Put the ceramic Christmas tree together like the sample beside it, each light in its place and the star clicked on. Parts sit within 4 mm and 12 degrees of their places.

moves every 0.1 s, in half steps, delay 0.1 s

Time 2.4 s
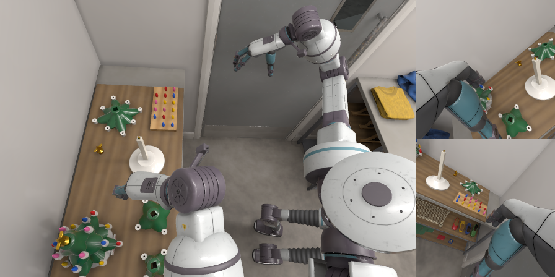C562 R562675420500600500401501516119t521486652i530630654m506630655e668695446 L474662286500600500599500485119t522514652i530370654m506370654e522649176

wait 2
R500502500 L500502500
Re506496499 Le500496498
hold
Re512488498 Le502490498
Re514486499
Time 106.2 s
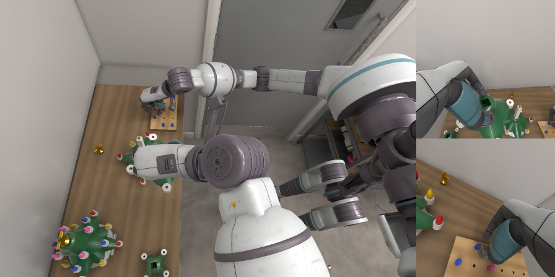C562 R459727396500600500403500523008t522538653i523578655m509554593e585705436 L479629301488589544596500527022t521471653i522413655m509445579e553598180

L502412562500510500500e477454551
L489418575502510500500e470456566
L474446582500508500500e463468576
L456488583500508500500e457492575
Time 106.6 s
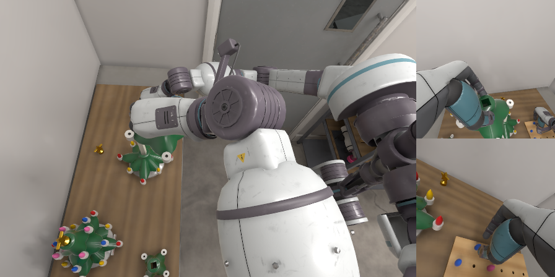C562 R459727396500600500403500523008t522538653i523578655m509554593e585705436 L480607316492589545598500519022t521471653i522413655m509445579e548588191

L443522576502508502500e457512569
L438562560502510500500e460536551
L441576544502510502500e468546536
L448590529502508502500e472556524
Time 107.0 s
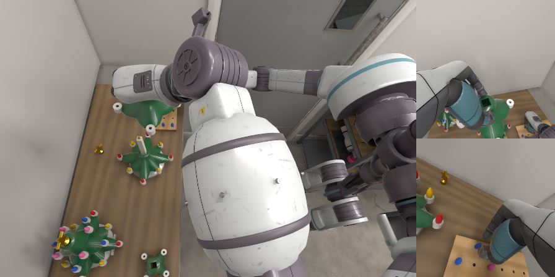C562 R459728397501600500403501523008t522538653i523578655m509554593e585705436 L469610333496589545599499512022t521471653i522413655m509445579e539589206

L454598521502508502500e477560516
L463602518502508502500e483562509
L467606514502510502500e486564505
L473608510502510502500e488564501
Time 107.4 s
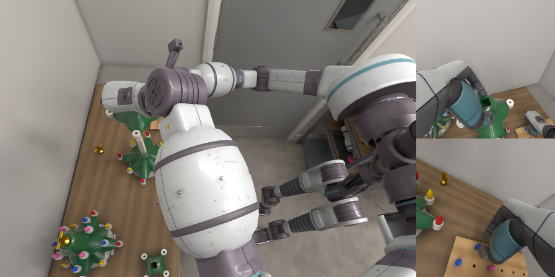C562 R459727396500600500403500523008t522538653i523578655m509554593e585705436 L459630338498589545600500505022t521471653i522413655m509445579e534601210

R500502500 L478612505500508500500e490566499
L486602501500508500500e494560498
L492592499502508500500e498552496
L496582500502506502500e498546496
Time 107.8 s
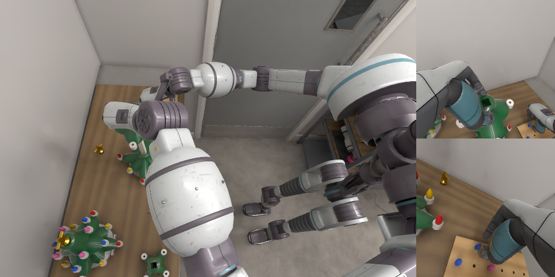C562 R459727397500600500403500523008t522538653i523578655m509554593e585705436 L455651340501589545600500499022t521471653i522413655m509445579e531614211

L498568500500504502500
L500540500500502500500
L500510500
hold
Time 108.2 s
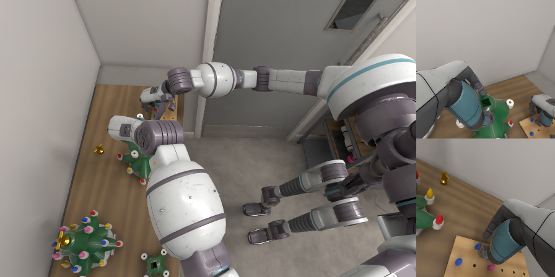C562 R459727396500600500403500523008t522538653i523578655m509554593e585705436 L454668340502589545600500495022t521471653i522413655m509445579e531623210

hold
hold
hold
L500500500
L500502500500498498500
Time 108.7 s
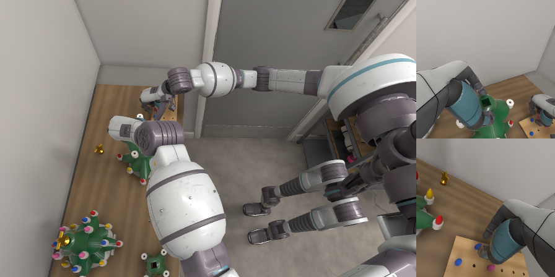C562 R459727396500600500403500523008t522538653i523578655m509554593e585705436 L454668340502589545600500495022t521471653i522413655m509445579e531623210

L500506500
L500506500
L502508500
L502508500
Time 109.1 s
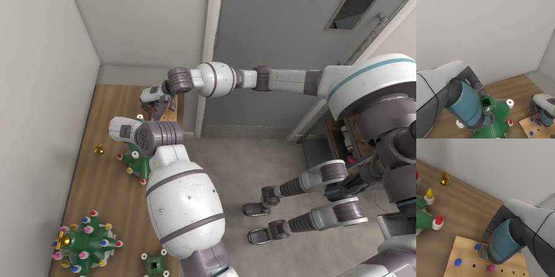C562 R459727397500600500403500523008t522538653i523578655m509554593e585705436 L454669340503589545600499496022t521471653i522413655m509445579e531623211

L500508500
L500508500
L500508500
L500508500
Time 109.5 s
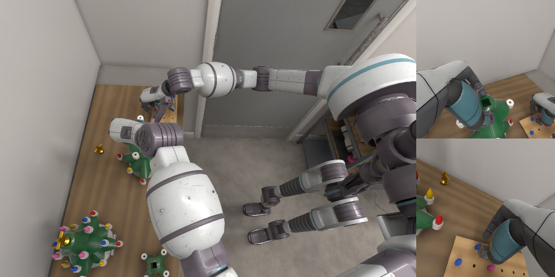C562 R459727396500600500403500523008t522538653i523578655m509554593e585705436 L454671340503589545600499496022t521471653i522413655m509445579e531625211

L500508498
L502508498
L502508500
L500508500
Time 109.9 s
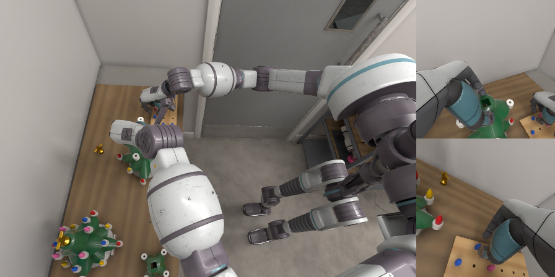C562 R459727397500600500403500523008t522538653i523578655m509554593e585705436 L454673340503589545600499496022t521471653i522413655m509445579e531626211

L500506500
hold
hold
hold
